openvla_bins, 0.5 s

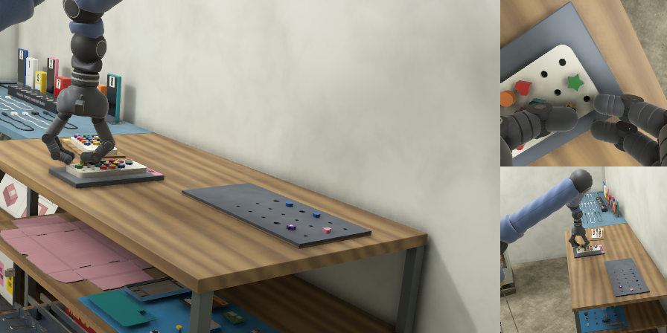R -390 -9 1675, -15 96 23, -99 -14 -8, 14, tips 0 -18 153, 15 19 160, -15 18 160. Base. Camera 429, 9 -97 -22

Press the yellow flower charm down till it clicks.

128 123 127 128 128 128 33 128 125 132 128 128 128 128 128 128 128 128 128
